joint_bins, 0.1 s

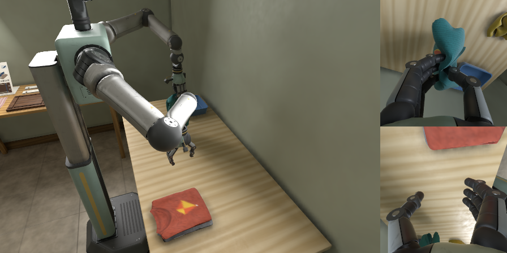R joints 54 61 -77 125 -83 -25 -30, 364 -274 176, 1 0 -100, -100 0 -1, 82, tips 0 -51 145, 23 49 146, 0 49 146, -23 49 147. L joints 104 32 -115 111 -69 5 95, 486 150 286, 1 0 -100, -30 95 0, 2, tips 0 7 143, 23 -6 144, 0 -13 147, -23 -5 144. Torso joints 914. Base. Camera 131 -1022 897, 28 77 -57, 94 -34 0

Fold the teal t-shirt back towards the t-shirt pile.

128 128 128 128 128 128 128 166 128 128 128 128 128 128 128 128 128 128 128 128 128 124 128 125 129 129 116 0 128 128 128 128 128 128 128 128 128 128 128 128 128 128 128 128
